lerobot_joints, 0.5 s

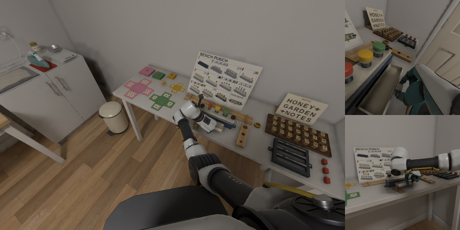R joints 30 -6 53 -45 -101 137, 489 -311 838, 18 -23 -96, -64 -77 6, 7, tips 18 30 124, 18 59 125, 6 45 62, -10 43 56, -22 42 51. Torso joints 419. Base. Camera 72 -15 1517, 63 -11 -77, -17 -99 0
{"j1.pos": 30.4, "j2.pos": -5.7, "j3.pos": 53.0, "j4.pos": -45.0, "j5.pos": -100.7, "j6.pos": 136.9, "grip.pos": 7, "thumb_x.pos": 18.3, "thumb_y.pos": 30.2, "thumb_z.pos": 124.5, "index_x.pos": 18.2, "index_y.pos": 59.1, "index_z.pos": 125.3, "middle_x.pos": 6.2, "middle_y.pos": 44.7, "middle_z.pos": 62.4, "ring_x.pos": -10.1, "ring_y.pos": 43.3, "ring_z.pos": 55.7, "little_x.pos": -21.9, "little_y.pos": 41.7, "little_z.pos": 50.7, "t1.pos": 418.8, "forward.pos": 0.0, "left.pos": 0.0, "turn_left.pos": 0.0}

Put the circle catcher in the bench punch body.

{"j1.pos": 30.6, "j2.pos": -5.6, "j3.pos": 51.8, "j4.pos": -44.7, "j5.pos": -99.6, "j6.pos": 137.5, "grip.pos": 0, "thumb_x.pos": 19.3, "thumb_y.pos": 40.1, "thumb_z.pos": 121.4, "index_x.pos": 17.0, "index_y.pos": 50.2, "index_z.pos": 122.3, "middle_x.pos": 6.2, "middle_y.pos": 44.8, "middle_z.pos": 62.5, "ring_x.pos": -10.1, "ring_y.pos": 43.0, "ring_z.pos": 55.6, "little_x.pos": -21.4, "little_y.pos": 41.6, "little_z.pos": 50.9, "t1.pos": 418.8, "forward.pos": 0.0, "left.pos": -0.1, "turn_left.pos": 0.0}
